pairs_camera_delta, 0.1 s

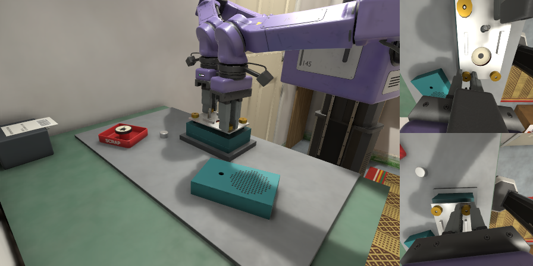R 31 -78 720, -2 91 42, 57 -33 75, 21. L 75 -22 600, -1 91 41, 82 -22 53, 21. Base. Camera 325, 2 -91 -42

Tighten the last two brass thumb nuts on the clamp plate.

R: position x=+1 y=+0 z=-1 rotation rx=-0.6 ry=+30.0 rz=+13.7 grip=-10 | L: position x=+0 y=+0 z=+1 rotation rx=-0.2 ry=+30.4 rz=+13.5 grip=-8 | base forward=+0 left=+0 turn_left=+0.0
